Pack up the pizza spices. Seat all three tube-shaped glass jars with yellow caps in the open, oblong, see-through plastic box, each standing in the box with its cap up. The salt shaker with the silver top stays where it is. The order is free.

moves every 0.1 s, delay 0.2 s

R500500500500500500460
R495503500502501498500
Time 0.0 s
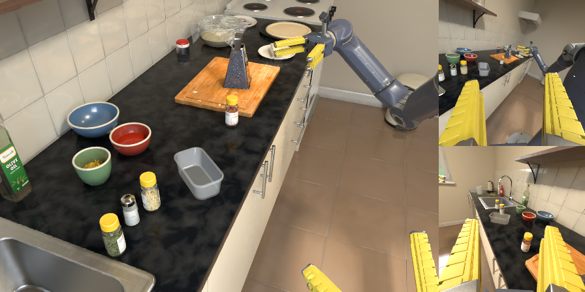C537 R556615509420507440440500580110e659658500 L546602317492507599593464510110e613643219

R486508499504501494500
R477513499507502490500
R470518499510503487500
R466520498511503486500
R465520498511504485500
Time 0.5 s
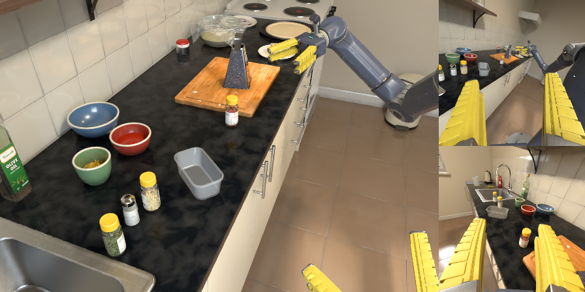C537 R544622509421527444442500582073e657652506 L546602317492507599593464510110e613643219

R465520499510504485500e480473522
R465520498510504485500e475471522
R465520498510504485500
R466519498510504485500
R471517499509503487500
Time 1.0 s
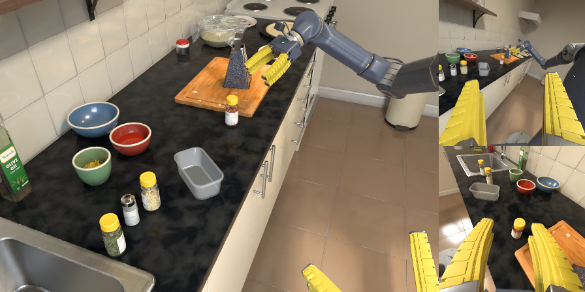C537 R527632508429555455447501585071e645636519 L546602317492507599593464510110e613643219

R478512500507502490500
R487507500504502494500
hold
hold
R499501500500500500489
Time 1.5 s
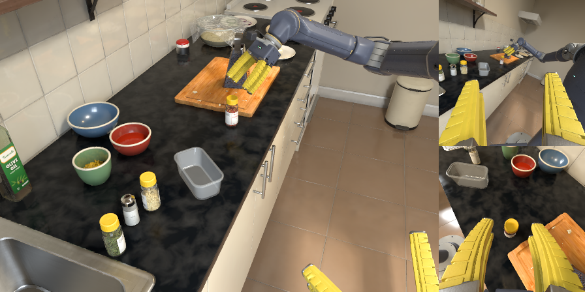C537 R517638508438570464450500587071e635623525 L546602317492507599593464510110e613643219

R493507497
R488513494
R484517491501501500500
R482519491
R484517492e487511493
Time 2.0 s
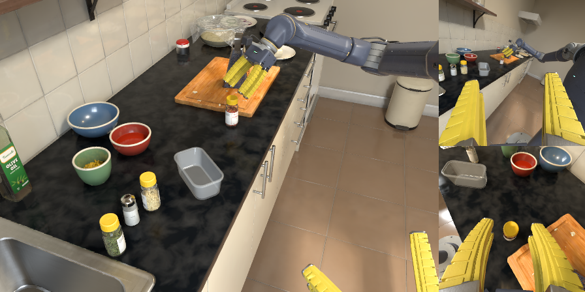C537 R512643505438570465451500587062e632624525 L546602317492507599593464510110e613643219

R488513494499500500464
R494508496
hold
hold
hold
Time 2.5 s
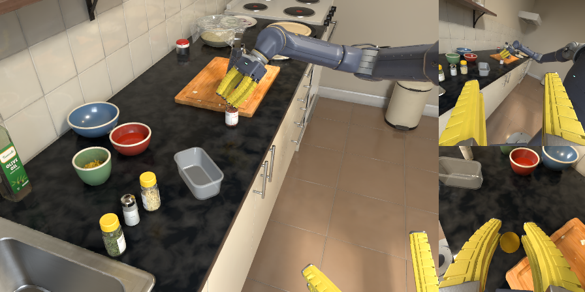C537 R507649503438570464451501587034e627628523 L546602317492507599593464510110e613643219

hold
hold
R500487500
R500473499
R500459499
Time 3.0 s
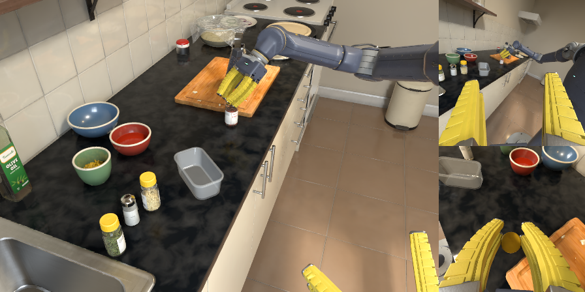C537 R507647503438570464451501587033e627627523 L546602317492507599593464510110e613643219

R499452497
R495450490e486472508
R491455480e481476504
R486466469500501500500e476483500
R482478461500502501500e471494495
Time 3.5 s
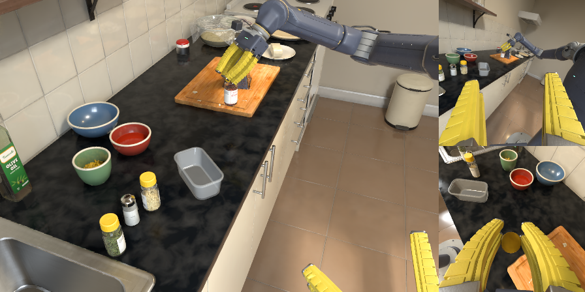C537 R504623498438570465451501587033e621613528 L546602317492507599593464510110e613643219

R479490456500502501500e467506489
R478497453500502500500e463513484
R478500452500502500500
R478500452500502501500
R478500453499502501500
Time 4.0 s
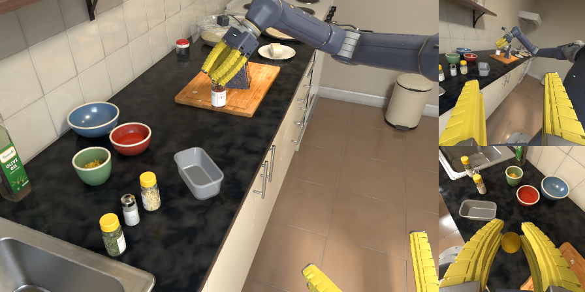C537 R493617474437571468455500589033e602615521 L546602317492507599593464510110e613643219

R479501453499502500500
R479501453500502500500
R479500454500502500500e462510470
R483500463
R488501473500501500500
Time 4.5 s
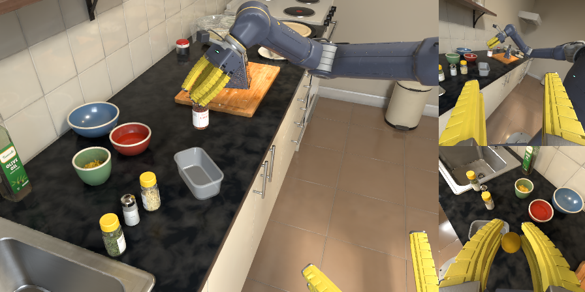C537 R481617448435570470458500591033e580620507 L546602317492507599593464510110e613643219

R494500486
hold
hold
hold
hold
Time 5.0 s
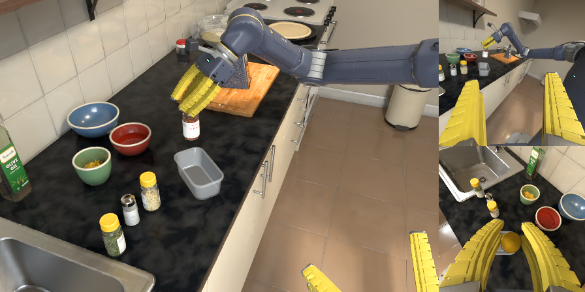C537 R477618441435570471459500591033e574621502 L546602317492507599593464510110e613643219

R501511500
R501523501
R501533501
R501540500
R500543500
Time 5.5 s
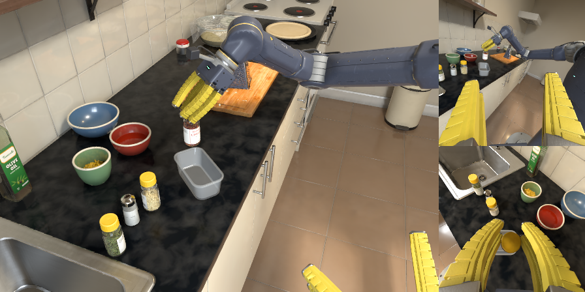C537 R477627441435570471459500591033e578626502 L546602317492507599593464510110e613643219

R500540500
R500532500e511520495
R500523500
R500514500
R500507500500500500518
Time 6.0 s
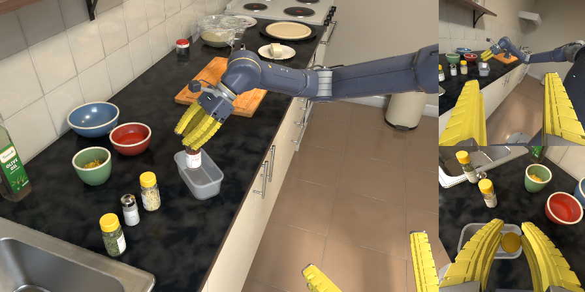C537 R477647441435570471459500591033e584637500 L546602317492507599593464510110e613643219

hold
R501501500
R501501500500499500500
hold
hold
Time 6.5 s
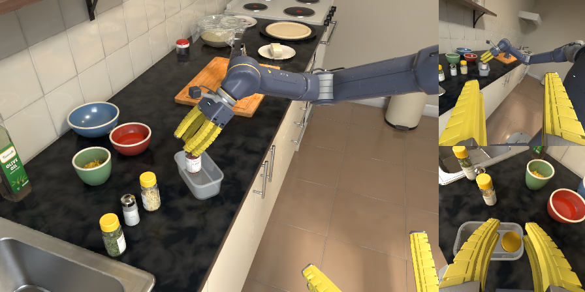C537 R477648441435570470459500591052e585638500 L546602317492507599593464510110e613643219

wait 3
R501488500
R501477499500500500503
R497471489500498501500
R490473477499496501500
R482485467499494501500
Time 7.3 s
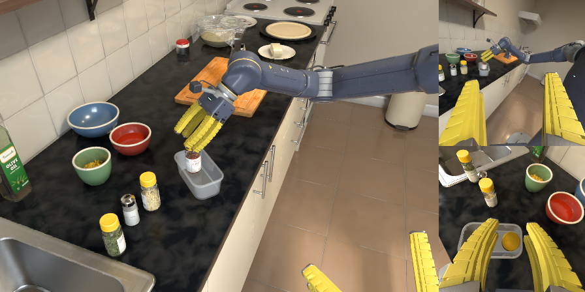C537 R478641440435570470458500591053e581634500 L546602317492507599593464510110e613643219

R477498461499493502500
R475504458499493503500
R477505460499493502500
R482505468499495502497e483508473
R487504478499497502500
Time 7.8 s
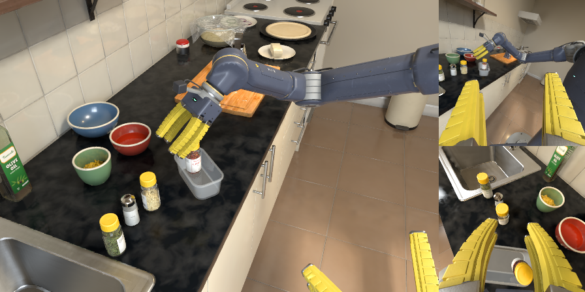C537 R466637420437567461447500585056e567634486 L546602317492507599593464510110e613643219

R494501489499498501497
hold
R500500501
hold
hold
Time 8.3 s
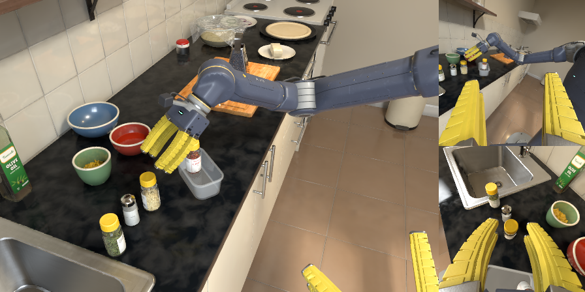C537 R462638412438566457443500582054e564636481 L546602317492507599593464510110e613643219

hold
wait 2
R494506496500500500497
R488513492
R485517488500501500500
R484517489
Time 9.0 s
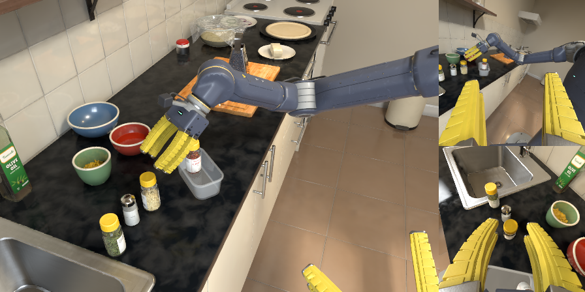C537 R460640411438566457443500582054e562637478 L546602317492507599593464510110e613643219

R486514490
R489511493500500501472
R494507495
R498503499500500500500
hold
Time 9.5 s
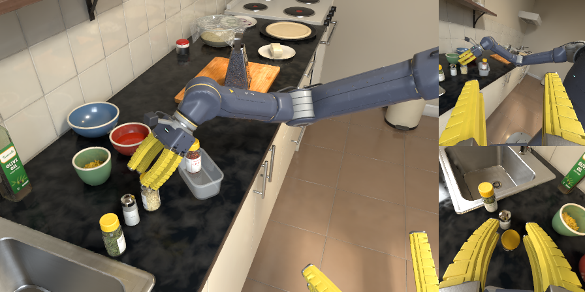C537 R452648406438565457443500582040e560639471 L546602317492507599593464510110e613643219

hold
hold
R500488500
R500473500
R501457500e488478504
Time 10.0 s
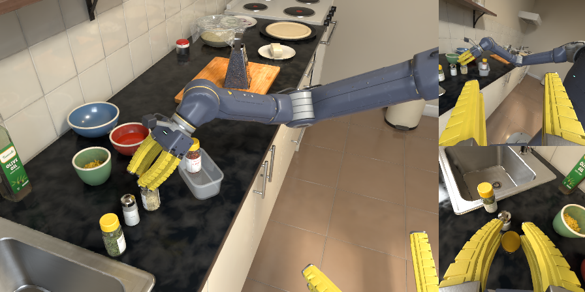C537 R452648406438565457444501583035e559639472 L546602317492507599593464510110e613643219

R504449501e487474505
R512449504500499500500e491474512
R523454507500498500500e499478519
R535466512500497500500e509487526
R544481515500496500500
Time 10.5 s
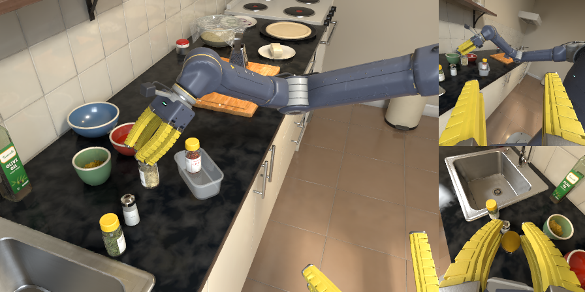C537 R458621408438565457443500582035e555626477 L546602317492507599593464510110e613643219

R549493517500496500500
R548500517500496499500
R539502513500496499500
R528501509
R515501504
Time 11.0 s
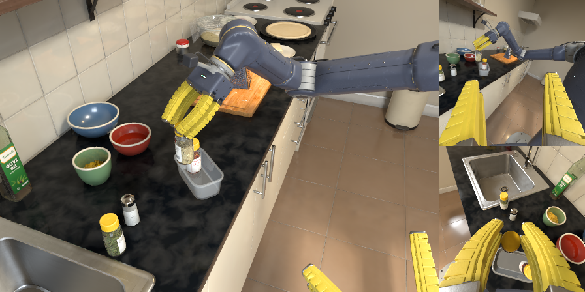C537 R480616415440565454438499579035e568626494 L546602317492507599593464510110e613643219

hold
hold
hold
hold
R500511501
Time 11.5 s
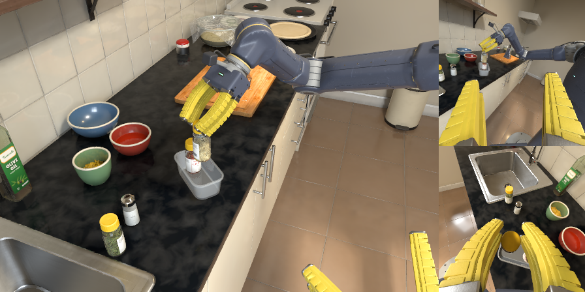C537 R486617417441566453437500578035e570626497 L546602317492507599593464510110e613643219

R500524501e510517498
R500534501
R500540500
R500542500500500500500
R500540500
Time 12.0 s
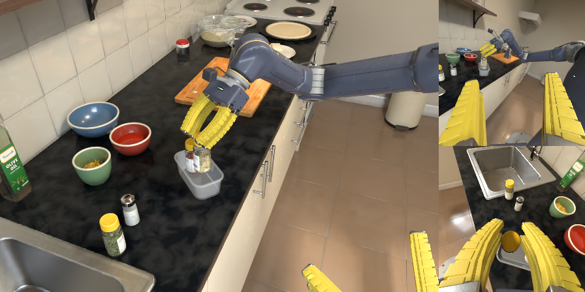C537 R486631417441565453437500578035e576634496 L546602317492507599593464510110e613643219

R500532500
R501523500
R501514500
R500507500500500500516
hold
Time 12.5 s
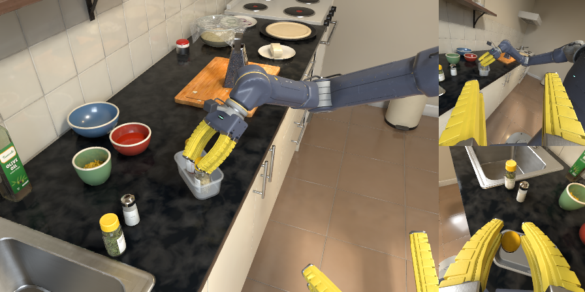C537 R486646417441565452437500578035e582642495 L546602317492507599593464510110e613643219

R500501500500499500500
hold
hold
hold
hold
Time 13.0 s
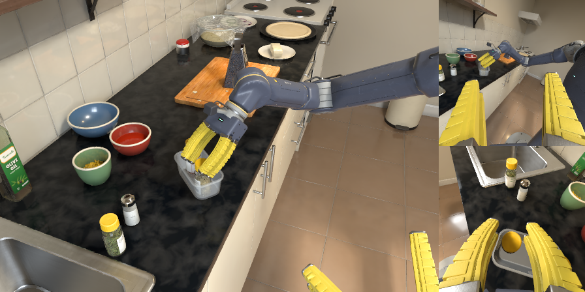C537 R486647417441565452436500577052e583643495 L546602317492507599593464510110e613643219

hold
R501488501
R500476500500500499503e491490501
R492471492
R482473482500499500500
R472484473500498500500
R467496468501498500500
